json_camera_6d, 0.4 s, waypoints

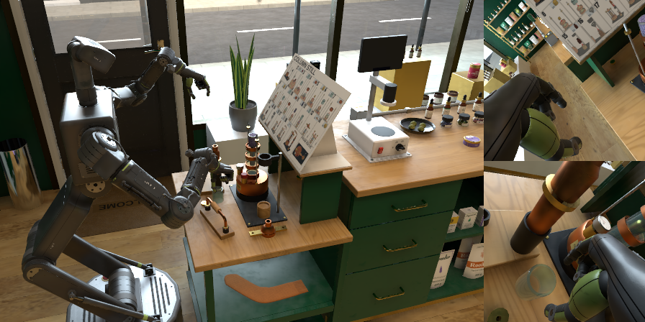R -88 104 1790, 2 86 51, 61 -41 67, 42, tips 15 7 124, 15 86 125, 6 43 74, -10 40 66, -21 39 59. L -184 -296 1889, 18 84 51, -98 21 0, 31, tips 15 -15 124, 15 -78 125, 6 -43 74, -10 -40 66, -21 -39 59. Base. Camera 1074, -1 -86 -50
{"right": {"position": [-0.088, 0.104, 1.790], "rotation": [-0.789, -0.299, 0.536, 0.614, -0.413, 0.673], "gripper": 0.042, "thumb": [0.015, 0.007, 0.124], "index": [0.015, 0.086, 0.125], "middle": [0.006, 0.043, 0.074], "ring": [-0.010, 0.040, 0.066], "little": [-0.021, 0.039, 0.059]}, "left": {"position": [-0.184, -0.296, 1.889], "rotation": [0.108, 0.502, -0.858, -0.977, 0.213, 0.001], "gripper": 0.031, "thumb": [0.015, -0.015, 0.124], "index": [0.015, -0.078, 0.125], "middle": [0.006, -0.043, 0.074], "ring": [-0.010, -0.040, 0.066], "little": [-0.021, -0.039, 0.059]}, "base": [0.000, 0.000, 0.000]}

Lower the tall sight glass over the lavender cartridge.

{"right": {"position": [-0.103, 0.125, 1.816], "rotation": [-0.800, -0.298, 0.521, 0.600, -0.410, 0.687], "gripper": 0.043, "thumb": [0.015, 0.007, 0.124], "index": [0.015, 0.087, 0.125], "middle": [0.006, 0.044, 0.073], "ring": [-0.010, 0.040, 0.066], "little": [-0.022, 0.039, 0.060]}, "left": {"position": [-0.184, -0.296, 1.890], "rotation": [0.108, 0.502, -0.858, -0.977, 0.213, 0.001], "gripper": 0.031, "thumb": [0.015, -0.015, 0.124], "index": [0.015, -0.079, 0.125], "middle": [0.006, -0.044, 0.073], "ring": [-0.010, -0.040, 0.066], "little": [-0.021, -0.039, 0.059]}, "base": [0.000, 0.000, 0.000]}
